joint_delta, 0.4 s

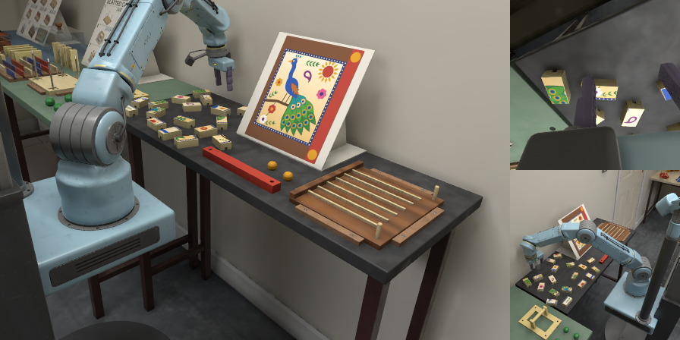R joints -32 48 -5 67 -20 71 19, 636 306 66, 11 -2 -99, -17 -99 1, 64. Torso joints 424. Base. Camera -249 -792 443, 63 64 -45, 73 -68 4

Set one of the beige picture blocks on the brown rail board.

R472519481468530576610500
